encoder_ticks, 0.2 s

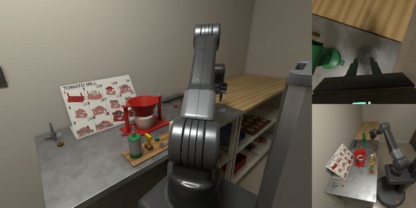R joints 65 61 52 -3 44 11, 311 -717 88, 13 -38 -92, -96 -27 -2, 36. Torso joints 483. Base. Camera -125 323 475, 65 -67 -36, -73 -69 -4
2788,2739,2641,2009,2544,2177,36,483,0,0,2048

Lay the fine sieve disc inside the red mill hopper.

2800,2777,2601,2006,2528,2137,36,483,0,0,2048
